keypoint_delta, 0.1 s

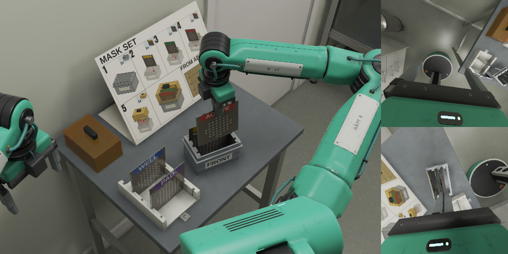R 84 871 840, 9 99 5, 43 1 -90, 2. L -304 767 523, 0 100 0, 53 0 85, 110. Base. Camera 1954, 1 74 67, 100 -1 0

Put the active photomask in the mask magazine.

R499520500502501496498501504 L500500500 B500500500
